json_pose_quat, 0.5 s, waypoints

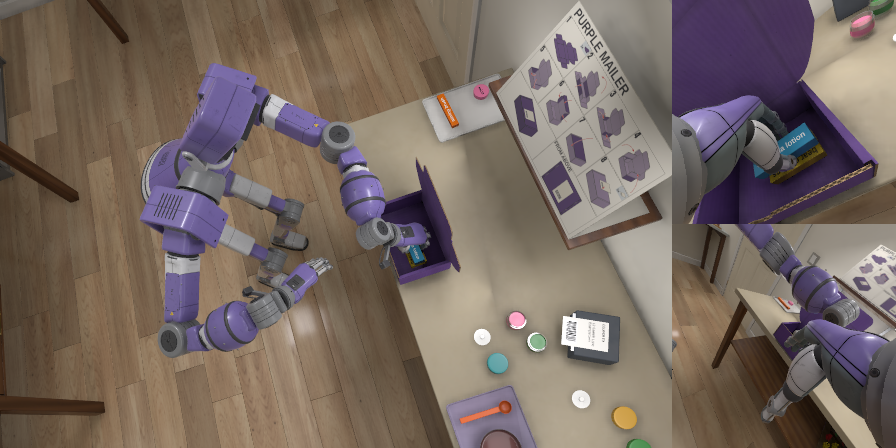R 408 -220 147, 8 20 -98, 37 90 22, 96, tips 15 -12 123, 21 106 124, 4 106 125, -13 107 122. L 653 -30 49, 0 0 -100, -82 -57 0, 27, tips 15 -24 124, 21 -67 125, 4 -67 125, -13 -66 122. Base. Camera 807 -487 1599, -24 28 -93, 94 30 -15
{"right": {"position": [0.408, -0.220, 0.147], "rotation": [0.018, 0.190, 0.976, 0.108], "gripper": 0.096, "thumb": [0.015, -0.012, 0.123], "index": [0.021, 0.106, 0.124], "middle": [0.004, 0.106, 0.125], "ring": [-0.013, 0.107, 0.122]}, "left": {"position": [0.653, -0.030, 0.049], "rotation": [0.002, -0.886, 0.465, 0.001], "gripper": 0.027, "thumb": [0.015, -0.024, 0.124], "index": [0.021, -0.067, 0.125], "middle": [0.004, -0.067, 0.125], "ring": [-0.013, -0.066, 0.122]}, "base": [0.000, 0.000, 0.000]}

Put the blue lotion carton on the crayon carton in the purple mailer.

{"right": {"thumb": [0.015, -0.013, 0.123], "index": [0.021, 0.105, 0.124], "ring": [-0.012, 0.107, 0.122]}, "left": {"position": [0.653, -0.030, 0.044], "rotation": [0.003, -0.885, 0.465, 0.000], "gripper": 0.034, "thumb": [0.016, -0.021, 0.125], "index": [0.021, -0.071, 0.125], "middle": [0.004, -0.070, 0.125], "ring": [-0.013, -0.069, 0.122]}}
